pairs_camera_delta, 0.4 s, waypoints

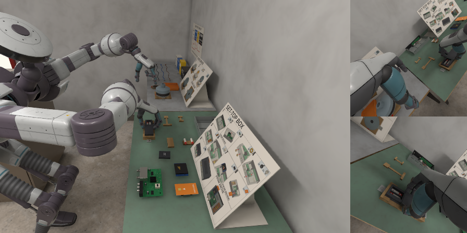R -144 50 1148, -4 88 47, 99 -3 14, 40, tips 21 25 153, 34 86 154, 9 86 154. L -180 -226 1296, -5 87 49, -97 -16 19, 68, tips 21 2 153, 21 -118 154, 9 -54 92. Camera 655, 5 -87 -49

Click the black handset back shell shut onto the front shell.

R: position x=+0 y=+2 z=+1 rotation rx=+0.2 ry=+0.1 rz=-0.3 grip=+4 thumb thumb_x=+0 thumb_y=-2 thumb_z=+0 index index_x=+0 index_y=+3 index_z=+0 middle middle_x=+0 middle_y=+3 middle_z=+0 | L: position x=+0 y=+0 z=+0 grip=-1 index index_x=+0 index_y=+0 index_z=+0 middle middle_x=+0 middle_y=+0 middle_z=-1
